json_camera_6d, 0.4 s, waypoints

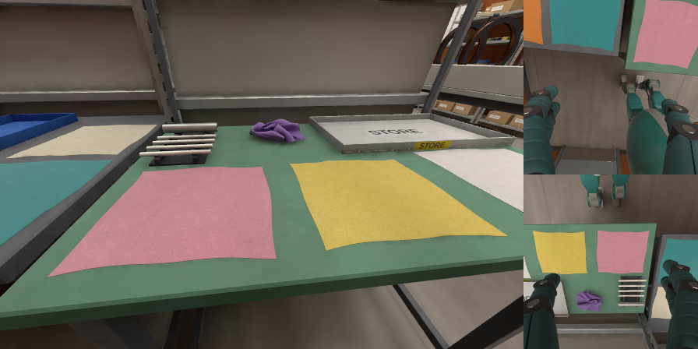R -49 -247 48, 0 85 52, -99 8 -13, 126, tips 0 -75 146, 12 74 147, -12 74 147. L -326 -155 -3, 1 85 52, 99 -9 12, 126, tips 0 75 145, 12 -74 147, -12 -74 147. Base. Head -9 31. Camera 199, 0 -85 -52
{"right": {"position": [-0.049, -0.247, 0.048], "rotation": [0.149, 0.518, -0.842, -0.989, 0.076, -0.128], "gripper": 0.126, "thumb": [0.000, -0.075, 0.146], "index": [0.012, 0.074, 0.147], "middle": [-0.012, 0.074, 0.147]}, "left": {"position": [-0.326, -0.155, -0.003], "rotation": [-0.148, -0.513, 0.846, 0.989, -0.086, 0.121], "gripper": 0.126, "thumb": [0.000, 0.075, 0.145], "index": [0.012, -0.074, 0.147], "middle": [-0.012, -0.074, 0.147]}, "base": [0.000, 0.000, 0.000], "head": [-0.149, 0.549]}

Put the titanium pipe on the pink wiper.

{"right": {"position": [-0.048, -0.247, 0.047], "rotation": [0.149, 0.519, -0.842, -0.989, 0.076, -0.128], "gripper": 0.126, "thumb": [0.000, -0.075, 0.146], "index": [0.012, 0.074, 0.147], "middle": [-0.012, 0.074, 0.147]}, "left": {"position": [-0.325, -0.155, -0.004], "rotation": [-0.148, -0.513, 0.845, 0.989, -0.086, 0.121], "gripper": 0.126, "thumb": [0.000, 0.075, 0.145], "index": [0.012, -0.074, 0.147], "middle": [-0.012, -0.074, 0.147]}, "base": [0.011, 0.038, -0.028], "head": [-0.149, 0.548]}
